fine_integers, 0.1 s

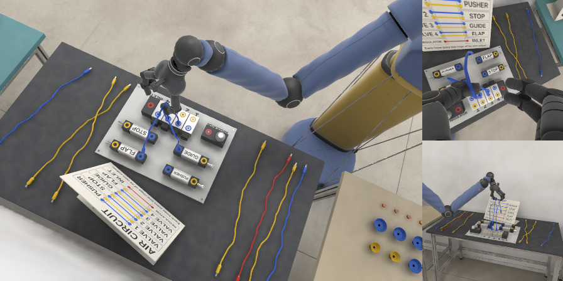R 739 -810 359, 30 -26 -92, -28 -95 17, 44, tips 0 -34 159, 15 32 160, -15 32 160. Base. Camera 1056 -482 1251, -32 -10 -94, -56 82 10
73878,-81030,35929,28552,-3611,4913,4429,0,-3434,15893,1517,3245,16033,-1517,3245,16012,0,0,0

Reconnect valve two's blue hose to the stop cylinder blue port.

73872,-81008,36038,28589,-3637,4899,4365,0,-3339,15781,1517,3215,16050,-1517,3214,16028,1,-7,-1
